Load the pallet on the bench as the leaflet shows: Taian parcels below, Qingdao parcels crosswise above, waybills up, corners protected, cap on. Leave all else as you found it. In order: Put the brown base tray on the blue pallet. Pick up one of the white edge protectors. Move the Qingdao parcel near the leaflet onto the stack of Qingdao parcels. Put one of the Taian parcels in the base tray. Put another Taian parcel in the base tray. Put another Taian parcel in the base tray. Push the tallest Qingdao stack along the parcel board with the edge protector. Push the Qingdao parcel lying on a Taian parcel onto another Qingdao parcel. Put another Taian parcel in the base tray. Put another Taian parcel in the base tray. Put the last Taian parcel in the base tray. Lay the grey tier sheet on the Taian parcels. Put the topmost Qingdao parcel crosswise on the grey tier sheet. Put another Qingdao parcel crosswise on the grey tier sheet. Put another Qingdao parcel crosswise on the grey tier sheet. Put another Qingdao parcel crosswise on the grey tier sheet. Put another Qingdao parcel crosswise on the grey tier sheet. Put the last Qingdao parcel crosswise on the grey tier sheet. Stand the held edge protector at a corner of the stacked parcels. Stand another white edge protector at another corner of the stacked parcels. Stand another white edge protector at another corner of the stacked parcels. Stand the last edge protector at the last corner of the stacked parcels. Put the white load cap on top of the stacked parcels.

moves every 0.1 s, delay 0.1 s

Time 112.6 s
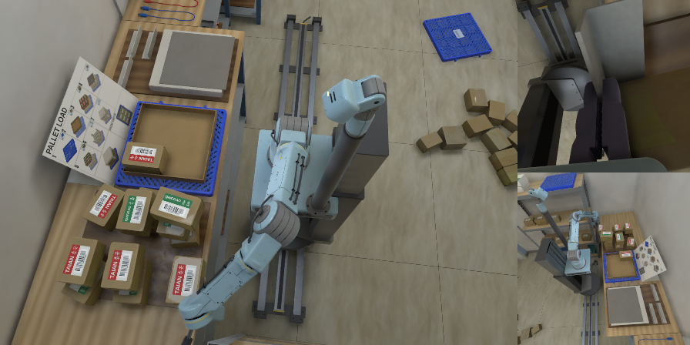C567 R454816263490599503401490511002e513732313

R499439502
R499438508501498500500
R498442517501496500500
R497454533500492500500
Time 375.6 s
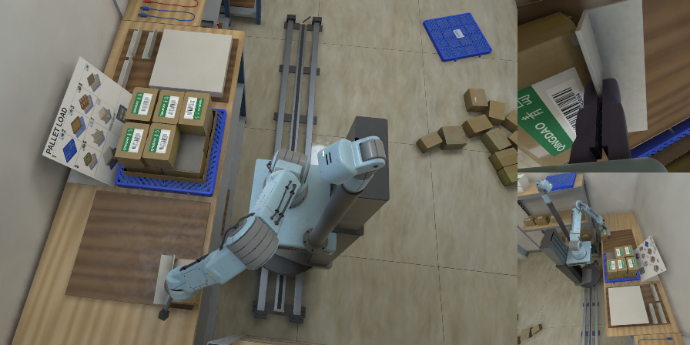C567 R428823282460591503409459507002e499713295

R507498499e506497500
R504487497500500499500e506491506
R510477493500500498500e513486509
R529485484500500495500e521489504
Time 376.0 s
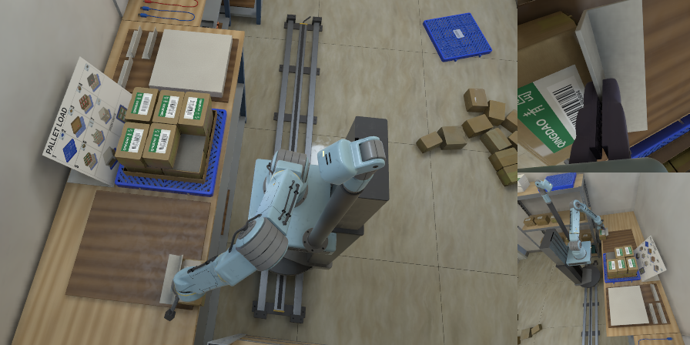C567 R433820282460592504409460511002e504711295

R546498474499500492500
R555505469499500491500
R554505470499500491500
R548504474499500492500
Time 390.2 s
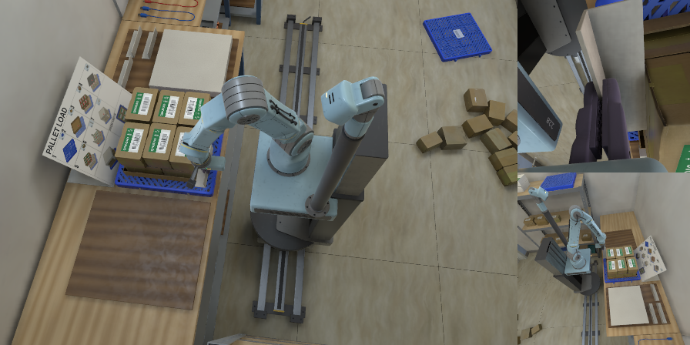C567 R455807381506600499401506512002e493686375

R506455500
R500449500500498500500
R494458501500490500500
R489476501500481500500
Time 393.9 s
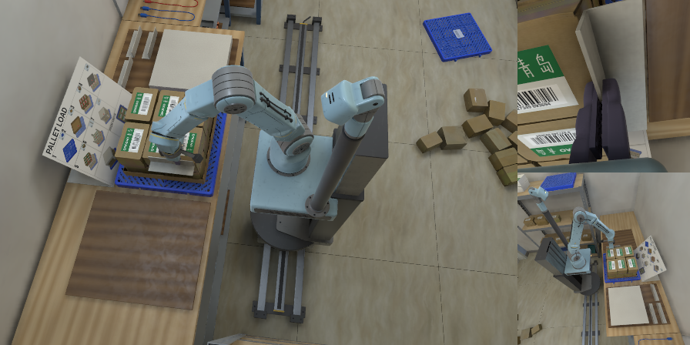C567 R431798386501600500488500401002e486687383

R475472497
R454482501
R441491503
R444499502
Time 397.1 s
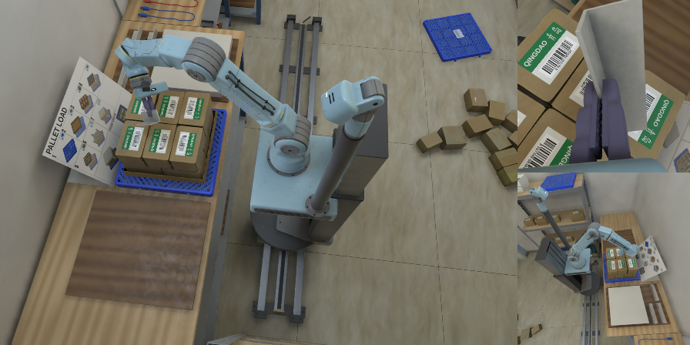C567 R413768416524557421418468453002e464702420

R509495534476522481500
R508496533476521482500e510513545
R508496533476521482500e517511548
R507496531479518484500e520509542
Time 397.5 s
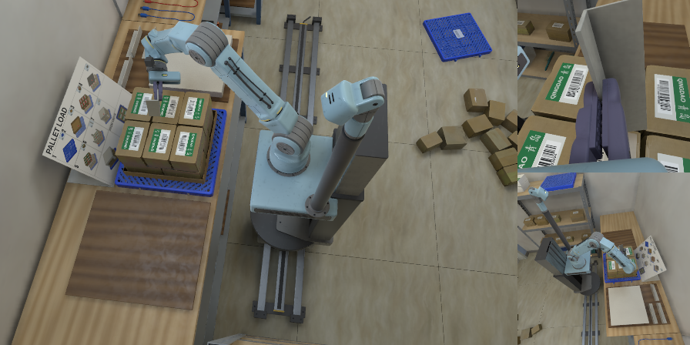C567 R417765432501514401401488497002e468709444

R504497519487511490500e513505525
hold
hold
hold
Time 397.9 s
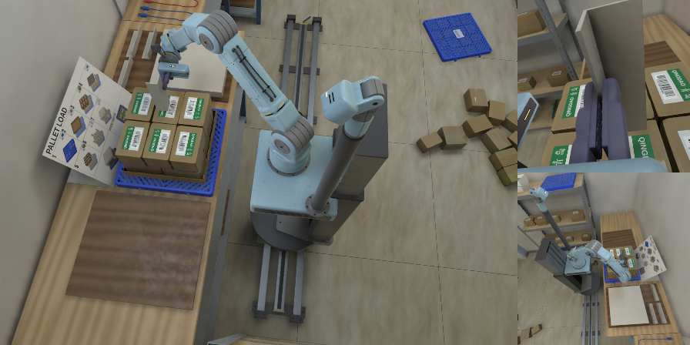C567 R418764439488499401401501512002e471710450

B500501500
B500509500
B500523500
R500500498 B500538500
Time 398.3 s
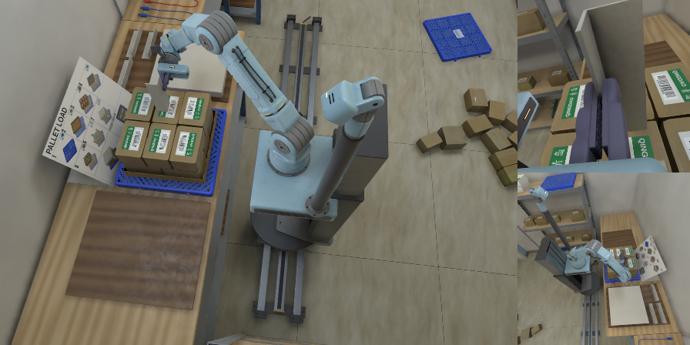C567 R418764438488499401401501512002e471710449

B500548500
B500551500
B500547500
B500536500
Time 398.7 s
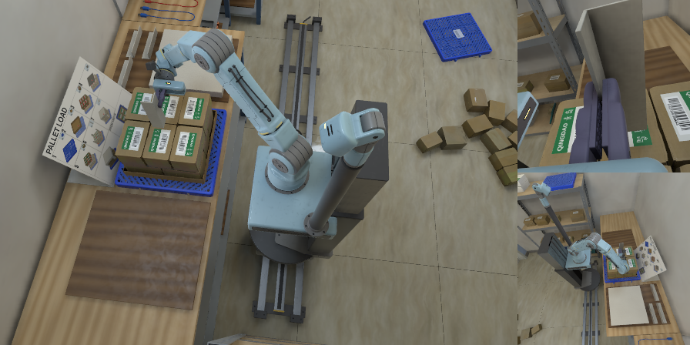C567 R416764418488499401401501512002e468710430

B500522499
hold
hold
hold
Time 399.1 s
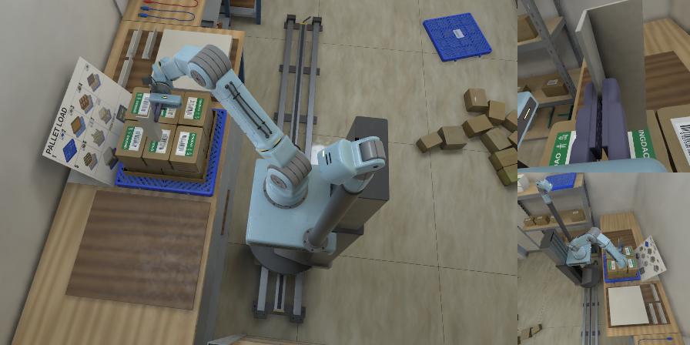C567 R415764408488499401401501512002e467710420

hold
hold
hold
R500510500
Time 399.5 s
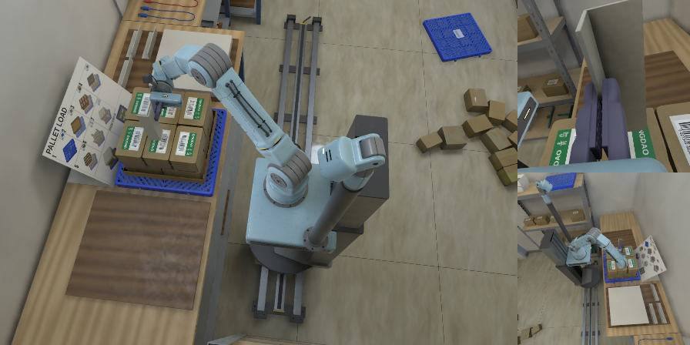C567 R415764408488499401401501512002e467710420

R500519499
R500518500
R500511500501500500500
R500506500
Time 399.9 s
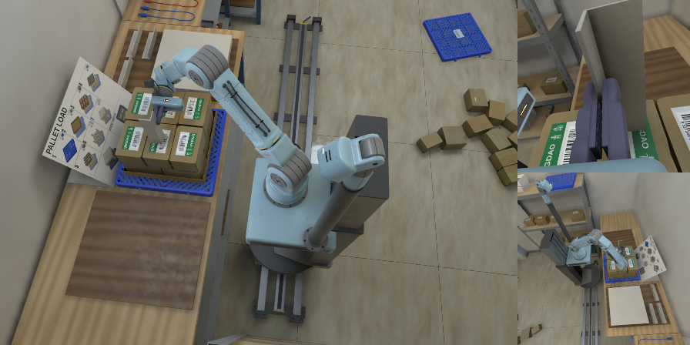C567 R415771408488499401401501512002e465713421

R500503500500500500511
R500501500
hold
hold
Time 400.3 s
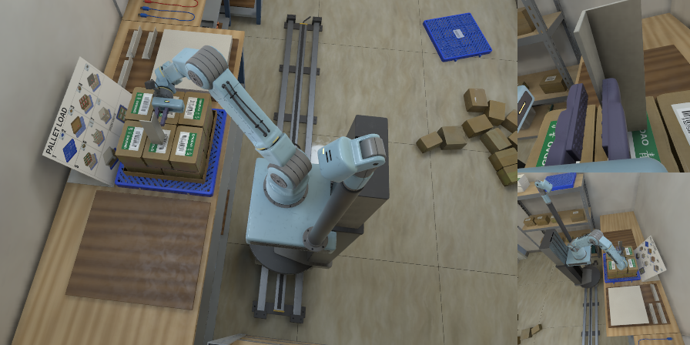C567 R415772408488500401401501512017e464714421

R500499500501500500500
R497499500507500499500
R495498499514500498500
R496497497521500497500
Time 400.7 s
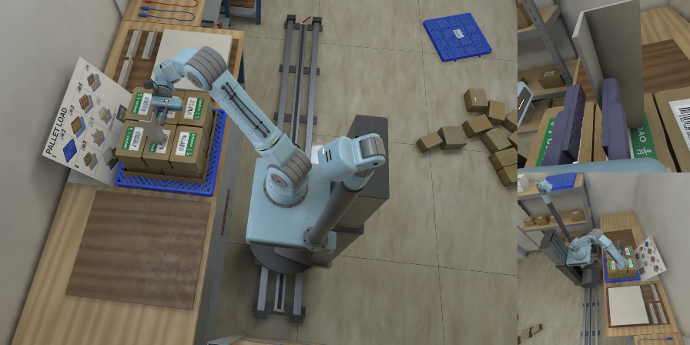C567 R414772408488507401401501512017e464713420

R498496498525500497500
R499496498526500497500
R500496499525500497500
R500496500526500497500
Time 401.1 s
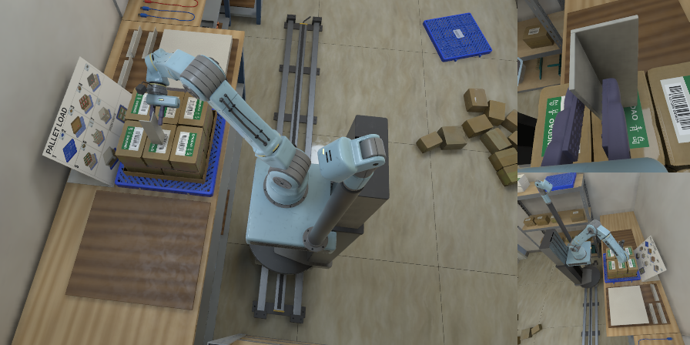C567 R413770407490542410401501512017e464704405

R500495500526500497500
R500495500527500496500e507484462
R500495501526500496500e508486462
R500494501526500497500
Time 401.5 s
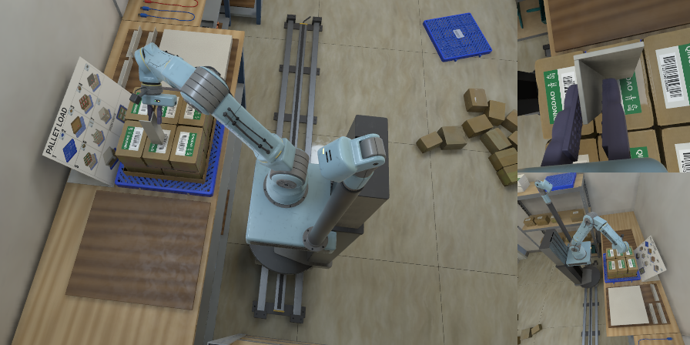C567 R413768408493578437401501512017e468695385

R500494501526500497500
R500494501526500497500
R500493502526500497500
R500493502526500497500
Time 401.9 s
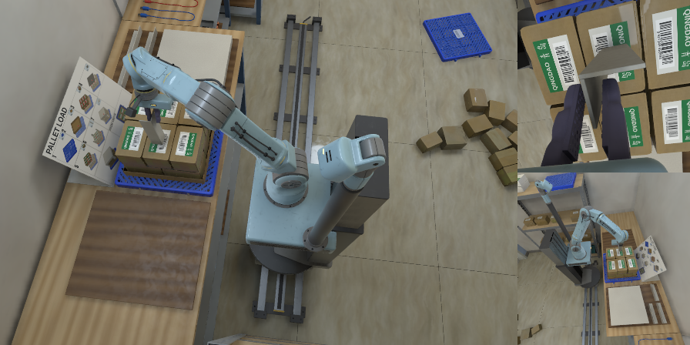C567 R413765408497594467401501512017e472691374

R501492502525500497500
R503495501517500497500
R505498500509500499500
R504499500
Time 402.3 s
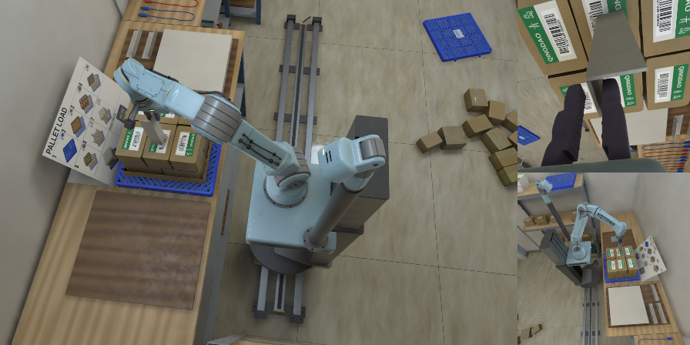C567 R414763409500600497401501512017e476689364

R503499499502500499483
R501500500501500499500
hold
hold
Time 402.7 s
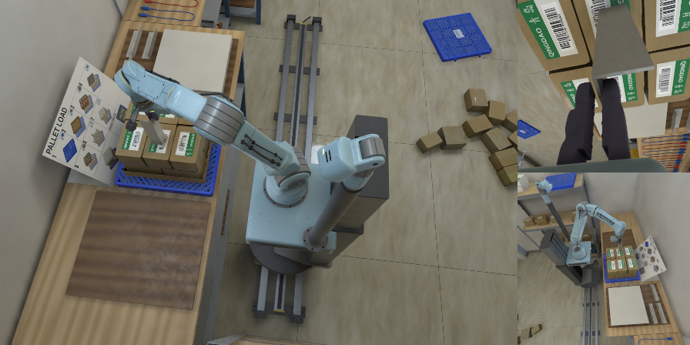C567 R415762409501600500401501512003e478688362

hold
hold
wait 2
R496493495500508500500
R491486488500517500500
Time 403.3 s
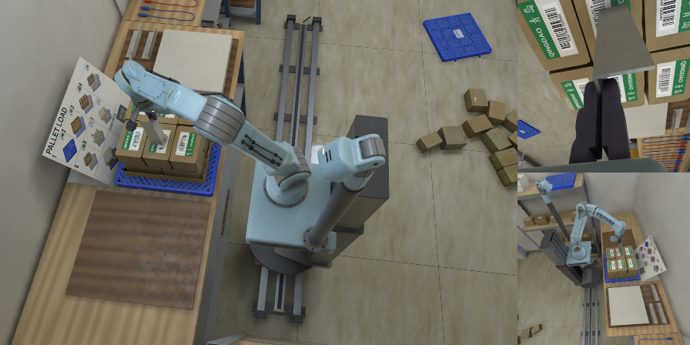C567 R415762409501600500401501512002e478688362

R487489481500524500500
R485496478500529500500e489510479
R483498477500531500500e487512477
R483498476500532500500e487513477
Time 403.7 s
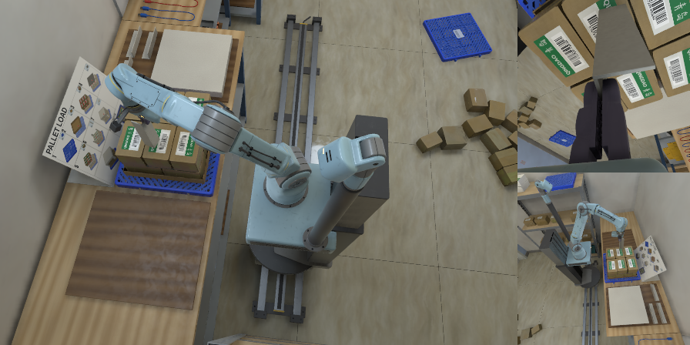C567 R410758402501600500411501545002e475690356

R483499477500532500500e487514478
R483499477500532501500e487515478
R484499478500531501500e488516479
R484499478500531500500e487517479
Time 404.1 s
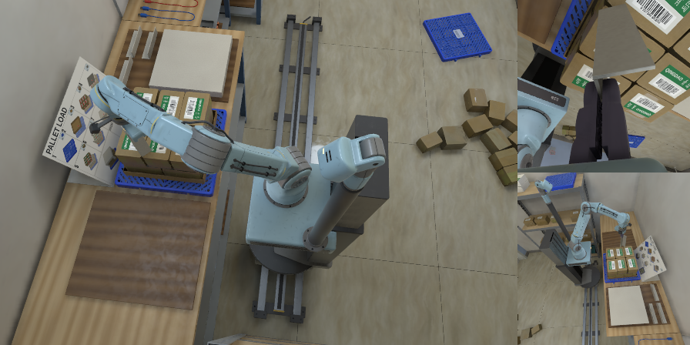C567 R403758392501600500442500582002e469697346

R483500478500531500500e486518480
R482502478500530500500e486520481
R478508479501528500500e481526482
R472516481502526501500
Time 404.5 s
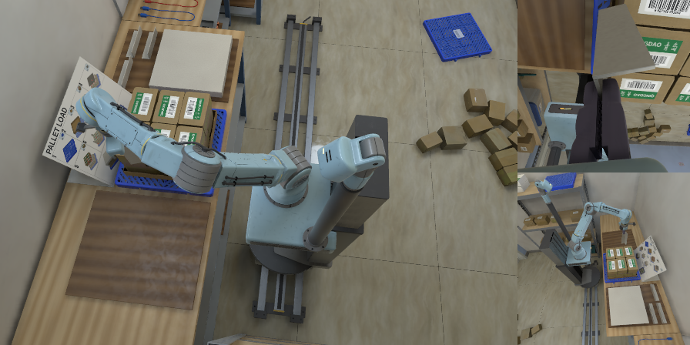C567 R394758381501600500491500600002e461708335

R466529488503517501500
R464539496504507500500
R465545504505501499500
R468547509506500500500
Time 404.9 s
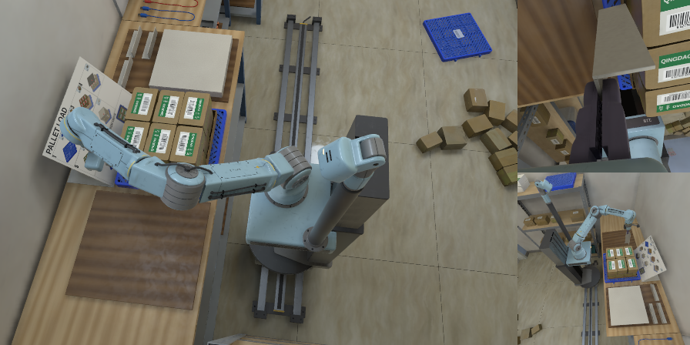C567 R382769376501600504513496599002e451720333

R482542517505500500500
R497532524504499500500
R502518519
R501506507
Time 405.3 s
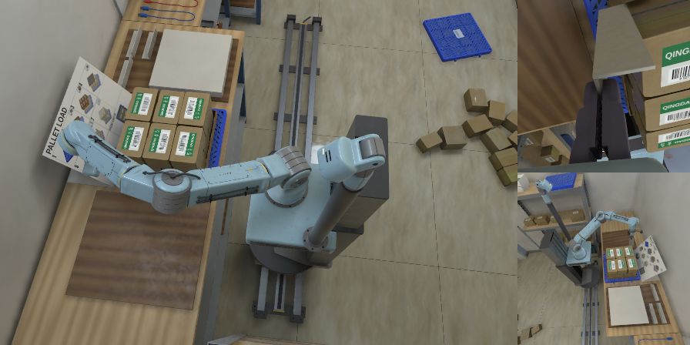C567 R374788384502599512513488598002e442734335

hold
hold
R504502503
R507504505
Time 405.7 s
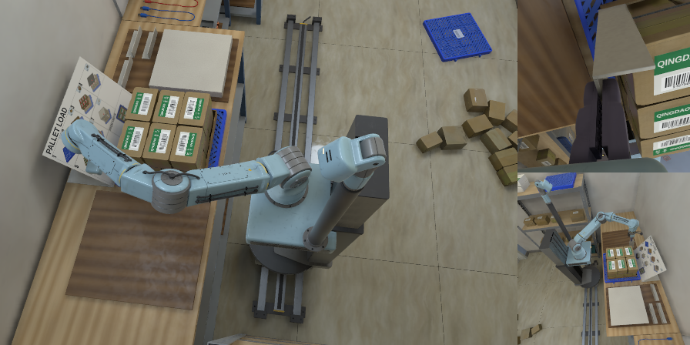C567 R373788385502599512512488598002e442734335

R508505506
R507505505
R505503503
R502502502
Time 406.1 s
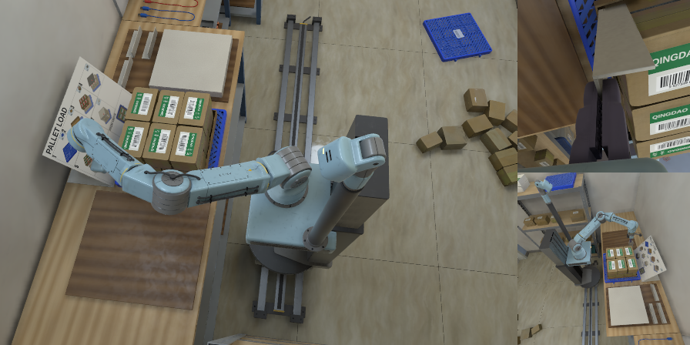C567 R377790387502599512512488598002e442733334

R500505501
R500510500
R500512500
R500512500
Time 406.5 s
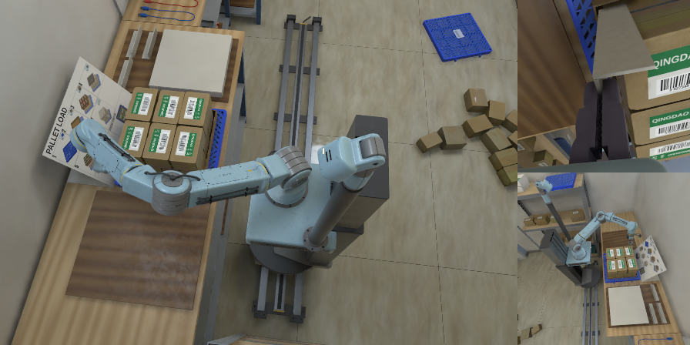C567 R377793387502599512512488598002e442734333

R500507500
hold
hold
hold
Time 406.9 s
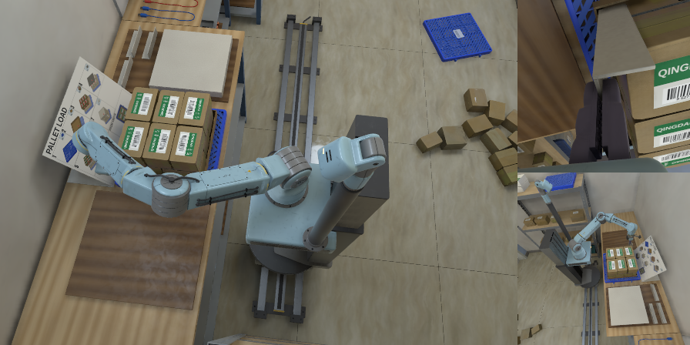C567 R377796387502599512512487598002e442736333

R500507501
R499513501499500500500
R499513502498500500500
R500510504497500501500
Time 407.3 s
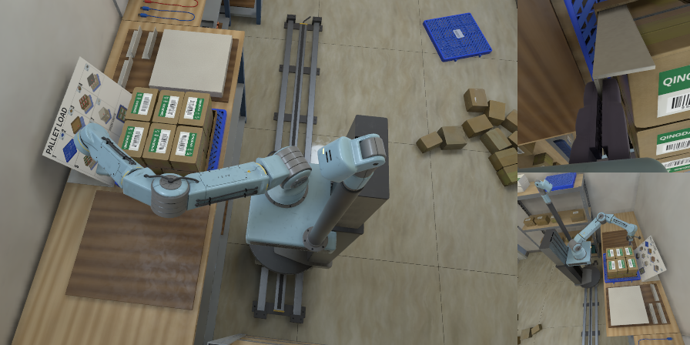C567 R377800388502599511512489599002e441737333

R501507504497500501500
R500505503497500500500
R500503502498500500500
R500502502499500500510
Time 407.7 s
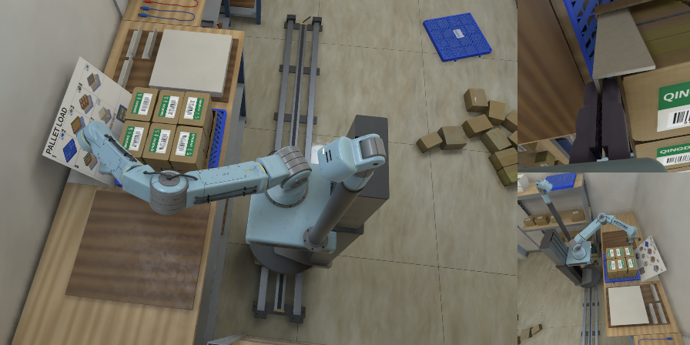C567 R377802389501600507512493599002e440738335

R500501501499500500507
hold
hold
hold
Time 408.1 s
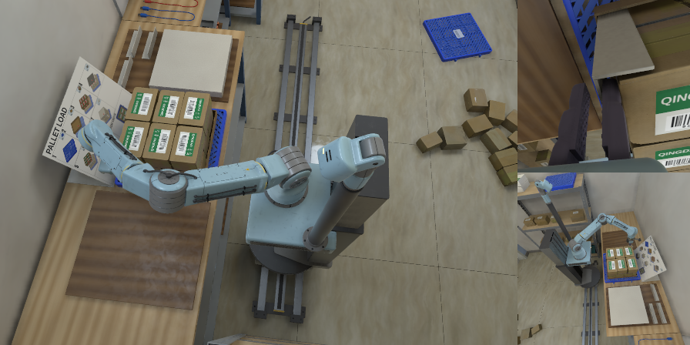C567 R377803390501600506512494599013e439738336

hold
R500486501
R500474505500498500506e504489504
R498474520501489501500
R494484535502479502500
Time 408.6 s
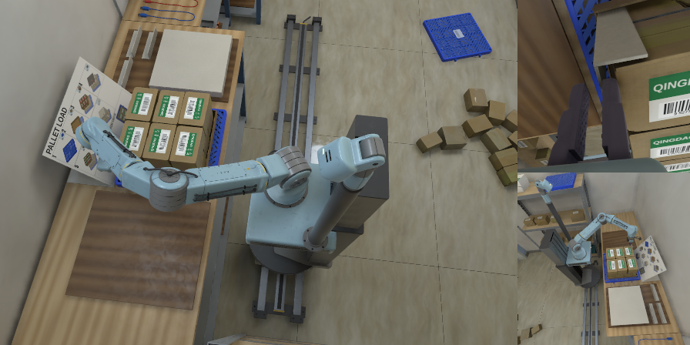C567 R377797390501600506511494599017e440735337

R492492547502473502500
R492497549503471502500
R492500549503470502500
R492500549503469502500
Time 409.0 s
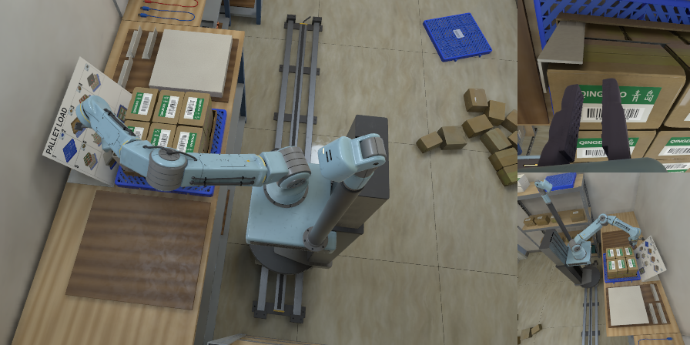C567 R374793411494599509469490595019e437730356

R492500549503470502500
R491500548502470502500
R491500549502469503500
R492500550503469503500
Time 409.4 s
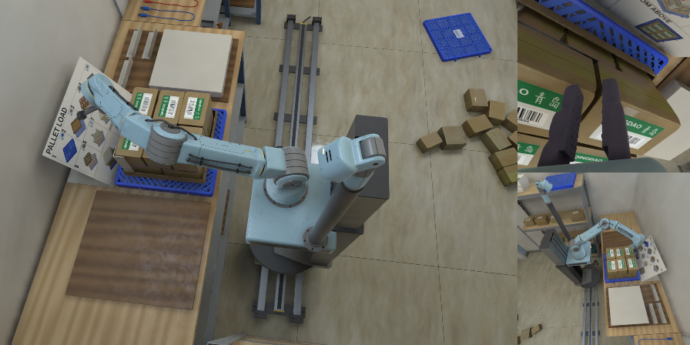C567 R370793430488599508435486574019e436730372

R492500546503471502500
R492502545503472502500
R493508545502472502500
R494515541502474502500
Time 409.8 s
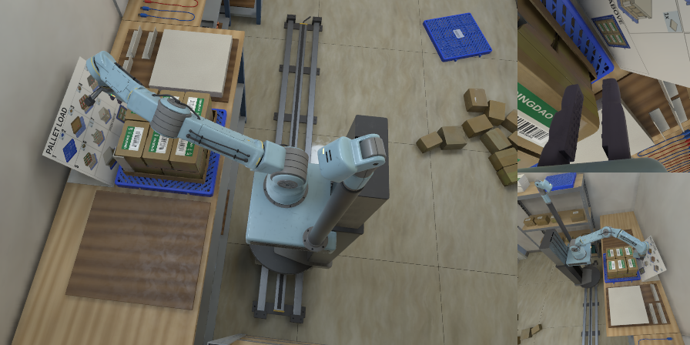C567 R367793451482598505409481538019e437735394

R495526527501483502500
R497532511501493501500
R499523502
hold
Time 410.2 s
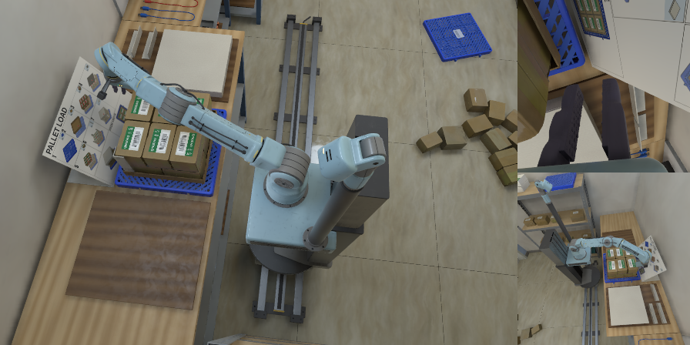C567 R365803463479598502403479512019e438746409

R500500499500500500500
hold
R500500500
hold
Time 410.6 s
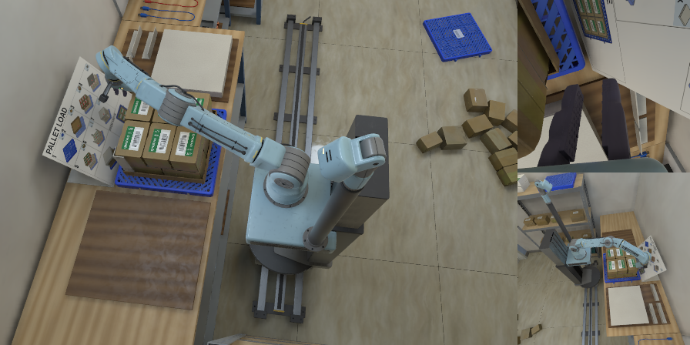C567 R364805463479598502403479512019e437747409

hold
B500497500
B500490500
B500481500
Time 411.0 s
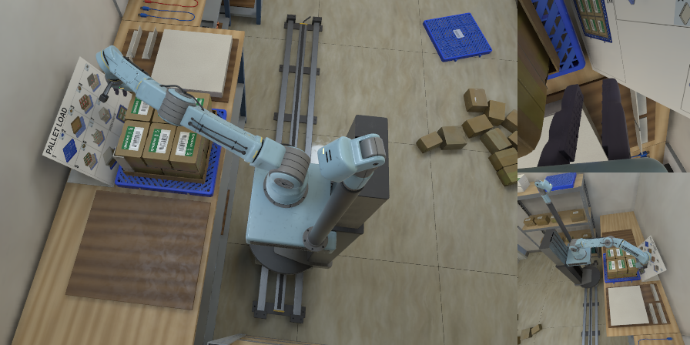C567 R365805463479598502403479512019e437747410

B500471500
B500461500
B500453500
B501447500
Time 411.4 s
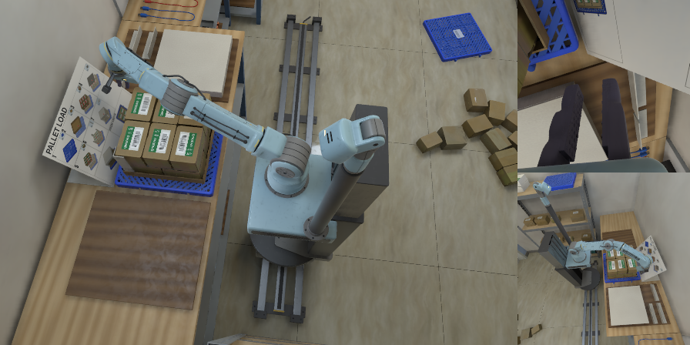C567 R366805475479598502403479512019e439747421

B501441500
B500437499
B500436499
B500435500
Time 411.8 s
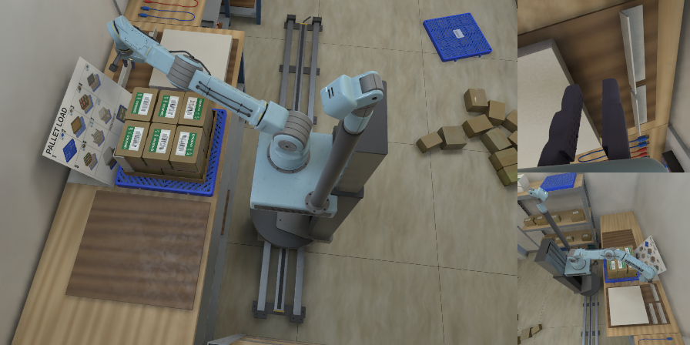C567 R369805500479598502403479512019e441747446

B500436500
B501438500
B501443500
B500449500
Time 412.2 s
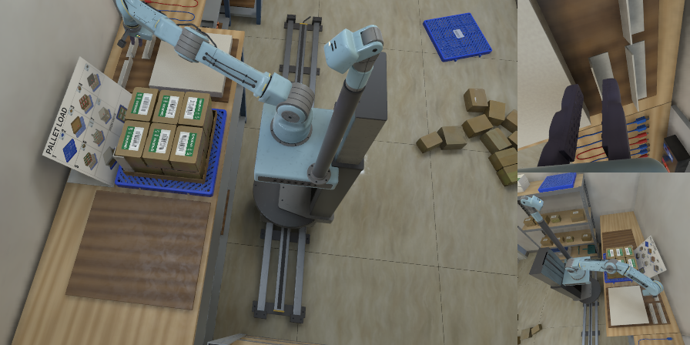C567 R372805529479598502403479512019e445747475

B500456500
B500464500
B500473500
B500482500
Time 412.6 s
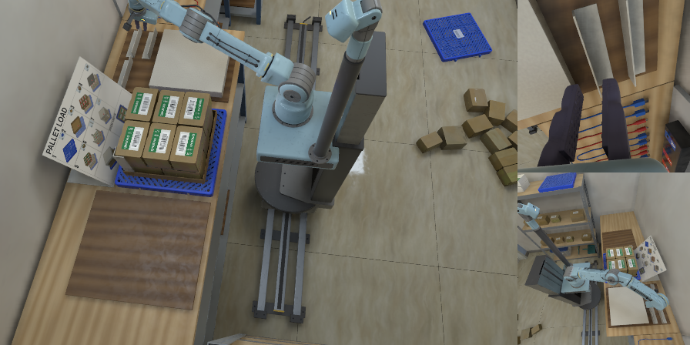C567 R374805548479598502403479512019e447747494

hold
hold
hold
hold
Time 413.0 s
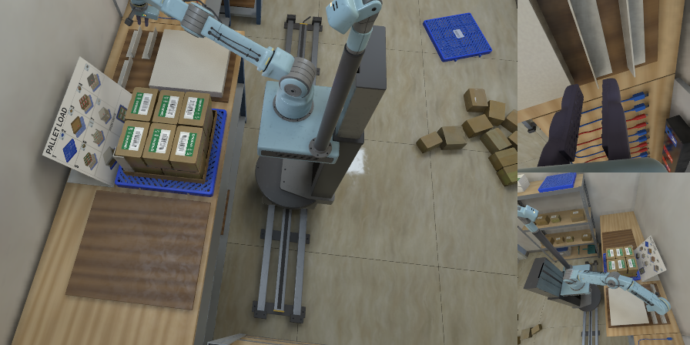C567 R375805553479598502403479512019e448747499

hold
hold
R500514500
R499530500
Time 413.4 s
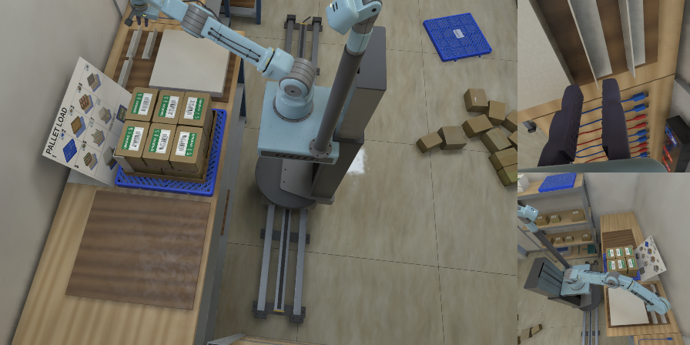C567 R375805552479598502403479512019e448747499

R498542500
R499546501
R500542501
R499532500
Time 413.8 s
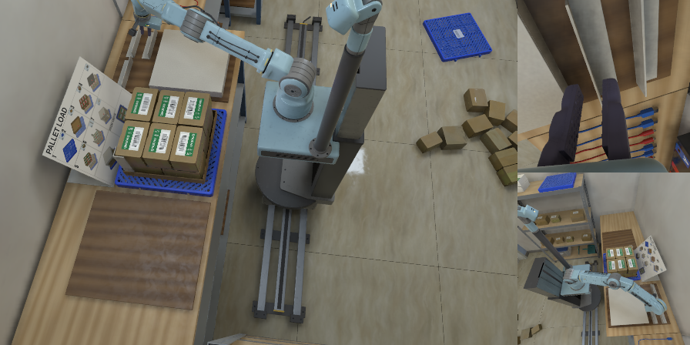C567 R375822553479598502403479512019e446754499

R499517500
hold
hold
hold
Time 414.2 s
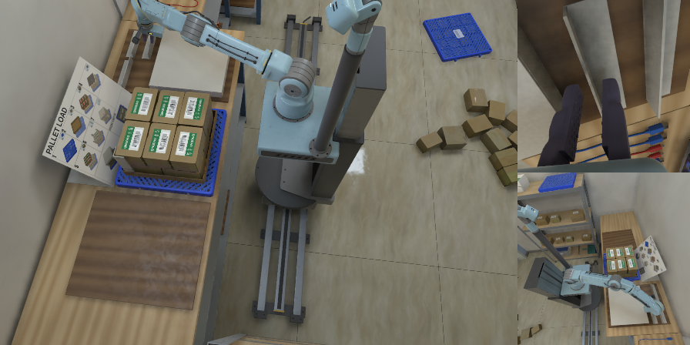C567 R374830553479598502403479512019e445760500

R500511500
R501521500
R502524500
R504518500
